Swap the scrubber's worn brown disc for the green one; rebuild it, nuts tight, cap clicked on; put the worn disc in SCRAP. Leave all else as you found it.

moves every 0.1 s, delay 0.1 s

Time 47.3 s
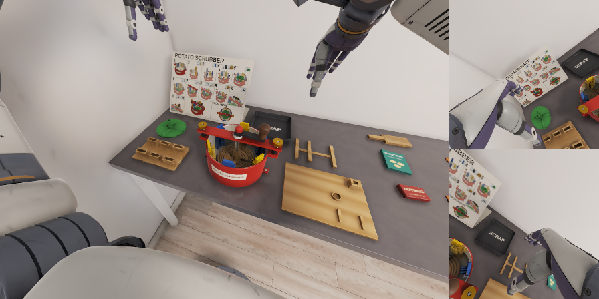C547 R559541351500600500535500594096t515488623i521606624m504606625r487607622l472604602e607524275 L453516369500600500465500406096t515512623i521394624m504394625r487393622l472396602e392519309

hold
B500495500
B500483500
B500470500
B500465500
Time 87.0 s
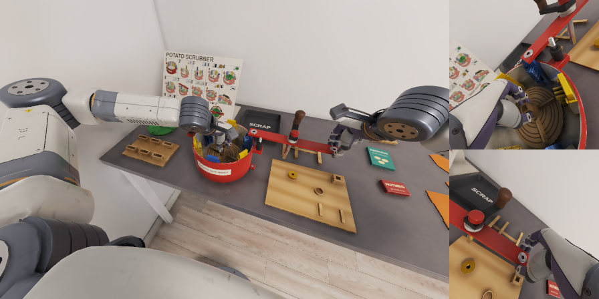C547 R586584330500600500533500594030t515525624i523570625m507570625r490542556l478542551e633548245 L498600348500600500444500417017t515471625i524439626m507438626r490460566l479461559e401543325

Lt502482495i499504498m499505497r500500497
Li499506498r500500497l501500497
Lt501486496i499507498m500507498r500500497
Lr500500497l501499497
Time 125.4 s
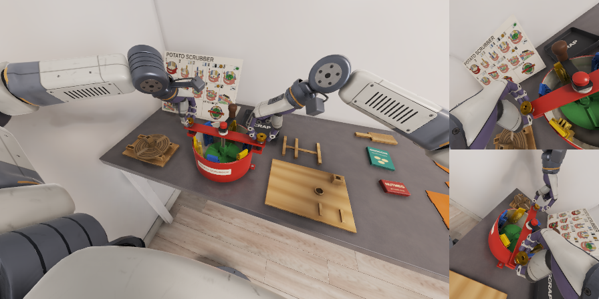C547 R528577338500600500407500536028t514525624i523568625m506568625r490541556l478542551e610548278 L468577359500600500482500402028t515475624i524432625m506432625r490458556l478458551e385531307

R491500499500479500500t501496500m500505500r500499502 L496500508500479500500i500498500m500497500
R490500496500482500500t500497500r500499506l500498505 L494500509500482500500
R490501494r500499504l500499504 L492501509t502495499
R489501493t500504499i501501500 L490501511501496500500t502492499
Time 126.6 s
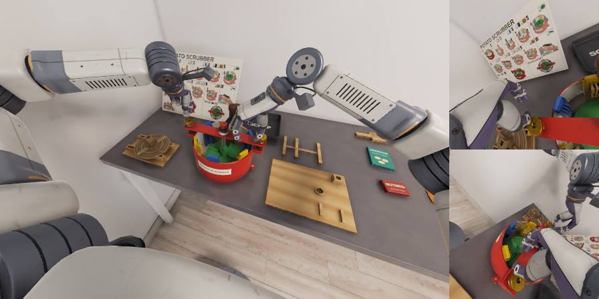C547 R518577338500600500400500508030t519529623i524575625m506574625r490540565l478539559e599550287 L468577370500600500511500401024t517467622i524428625m506427625r490458556l478458551e393526314

R512502511t493493501 L511500493t500508502r500500502l500501501
R514501506t495490502 L506500489t497511502i500499500m500499500r500500504l500501503
R515501499t498488502 L502500487t496512502r500501503l500501503
R513501493t500487502 L496501487t494515502
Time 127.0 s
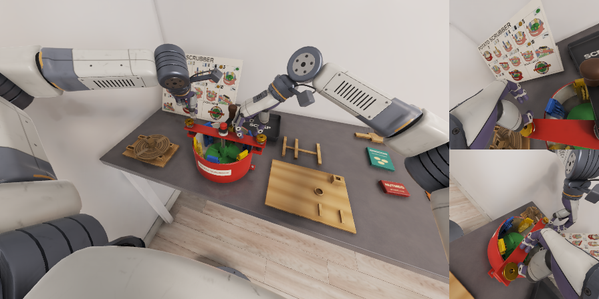C547 R521578342500600500400500508031t509528623i524575625m506574625r490540566l478539559e600550286 L471578367500600501511501401026t520468622i524427625m506427625r490459559l478459553e394525314

R509500487t503489501 L490501487t492517502r500500502l500500502
R503499485t505494501 L485501491t491516501r500500502
R497499484t508498501 L481501497t489511500
R492500487t508502500 L482501504t489503499r500500502l501500501
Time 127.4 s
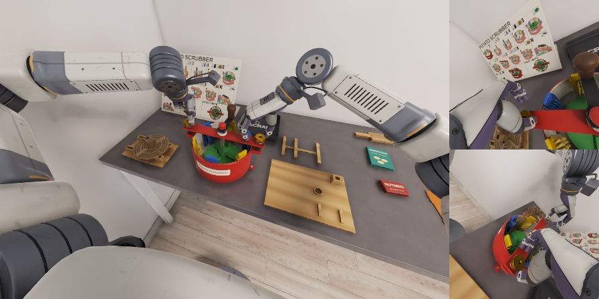C547 R524578338500600500400500507046t509513624i524575625m506574625r490540566l478539559e603551284 L469578363500600500511500401043t520485625i524427625m507426625r490459561l478460555e391526313

R488500491t507506500 L486501509t492496500
R486500496t504509499 L492500512t497494500
R486500501t502512499 L498500513t501493500l500501501
R487500507t499513499 L504500512t503492500
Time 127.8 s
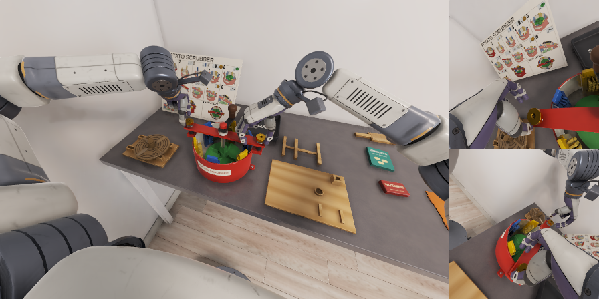C547 R521578334500600500400500507049t520510625i524575625m506574625r490540566l478539559e603551284 L464578366500600500511500401046t507488624i524427625m507426625r490459563l479460556e388529311

R490500513t496513499 L510501511t506491500
R496500517t493510499 L514501508t509490500
R503501518t491506500 L517501504t513491501
R509502516t491500500 L518501498t516494501
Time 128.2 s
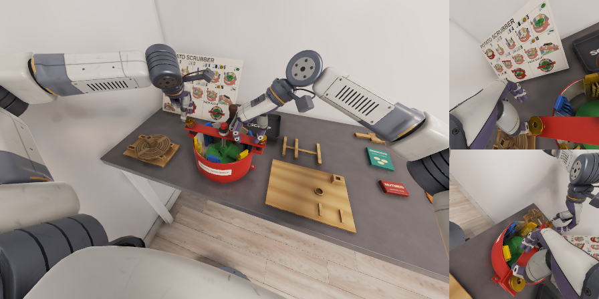C547 R518578338500600500400500508034t522525623i524575625m506574625r490540566l478539559e601551287 L466578370500600500510500401040t503481623i524427625m507426625r490459563l478461557e392528313

R513501511t492496501 L517501491t516500501
R515501505t494491501e505499497 L511501486t512507501e505494501
R515501499t497488502e509498494 L503501485t506510502
R513501494t500486502 L496501487t501510502
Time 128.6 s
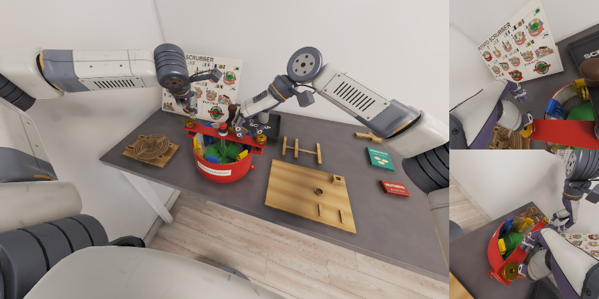C547 R520578341500600500400500507028t511531622i524575625m506574625r490540566l478539559e599551286 L471578367500600500511500401029t521471623i524427625m507426625r490459563l478461557e394525314

R509500488t504486502 L491500489t498509501
R505500485t507489501 L487500493t495508501
R499500483t510494501 L485500497t493506500
R493500485t511500501 L484500502t491503500
